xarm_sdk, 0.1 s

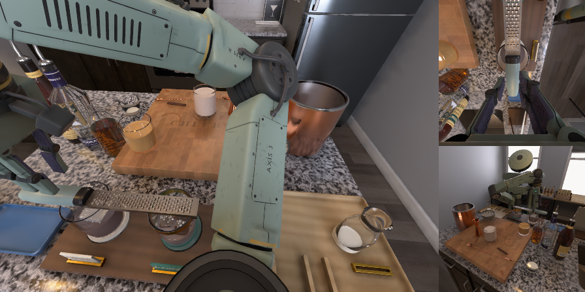R 380 295 199, 0 19 -98, -100 1 0, 28. Base. Head 5 45. Camera 237 7 428, 71 6 -71, 9 -100 0
arm.set_servo_cartesian([379.8, 295.1, 198.9, -180.0, 10.7, -90.4])
arm.set_gripper_position(196)
base.move(0.0, 0.0, 0.0)
head.move(5.0, 44.9)

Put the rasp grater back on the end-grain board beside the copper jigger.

arm.set_servo_cartesian([378.8, 295.1, 187.9, -180.0, 10.7, -90.4])
arm.set_gripper_position(352)
